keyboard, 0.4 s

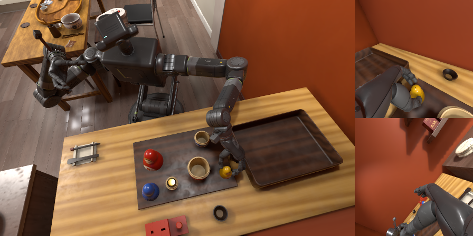R -409 450 491, 95 -6 -32, -32 5 -95, 96, tips 15 -12 123, 21 106 124, 4 106 125, -13 107 122, -28 104 102. L 170 731 209, -22 86 -45, -90 0 44, 37, tips 15 -21 124, 24 -73 125, 6 -73 124, -10 -40 66, -21 -39 59. Base. Camera 795, -4 85 53, 100 5 0

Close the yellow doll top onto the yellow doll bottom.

L> a1 f4 s1 z3 thumb -1 8 2 index 0 -4 2 middle 0 -3 2 ring 0 0 2 little 0 0 2
